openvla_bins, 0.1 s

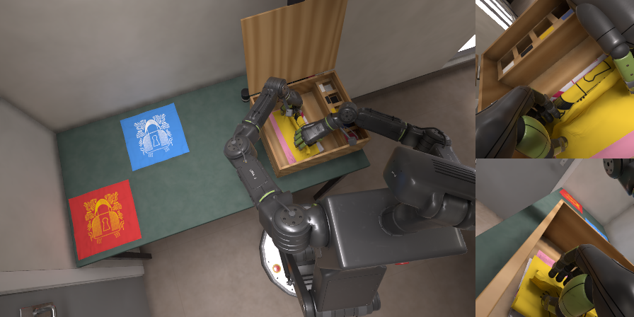R 276 -51 1228, -14 37 92, -93 28 -26, 29, tips 15 24 124, 21 67 125, 4 69 126, -12 66 122, -28 71 110. L 214 -198 1280, -13 38 92, -94 26 -24, 31, tips 15 -24 124, 21 -70 125, 4 -71 126, -13 -70 122, -28 -71 110. Base. Camera 1194, -3 -32 -95

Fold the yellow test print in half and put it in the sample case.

127 129 128 129 132 127 88 128 129 128 128 128 128 128 128 128 128 128 128 128 128 128 127 128 128 130 131 127 88 128 128 128 128 129 128 128 129 128 128 128 128 129 127 127 128 128 128
